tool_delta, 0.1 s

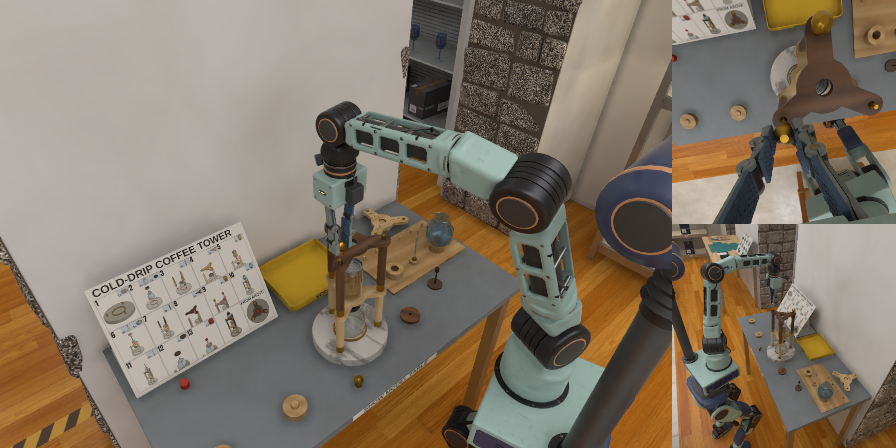R 5 678 795, 0 100 0, 72 0 70, 24. Base. Camera 1846, 0 62 78, 100 1 0

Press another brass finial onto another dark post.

R500499511500500500490 B500500500
